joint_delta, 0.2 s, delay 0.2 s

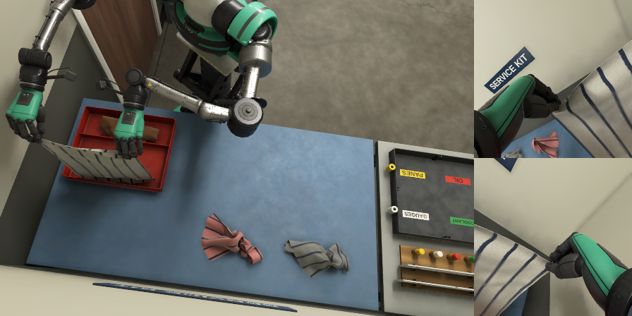R joints 94 26 -80 67 77 -33 11, 710 -15 1202, 42 29 -86, 71 49 51, 0, tips 17 40 125, 19 52 126, 4 48 125, -13 47 122, -28 49 109. L joints 90 40 -82 110 22 -106 90, 570 187 1172, 42 28 -86, -70 -50 -51, 0, tips 15 -44 125, 23 -50 125, 4 -51 127, -12 -47 121, -27 -49 109. Torso joints 329. Base. Camera 655 625 2083, -31 -19 -93, -66 75 7

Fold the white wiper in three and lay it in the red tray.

R497556476579468516554500t501522491i500485494m500495498r500501500l500500500 L483493493532489470525500t503480491i497509496m501510495r500500500l500500500 T499 B500500500
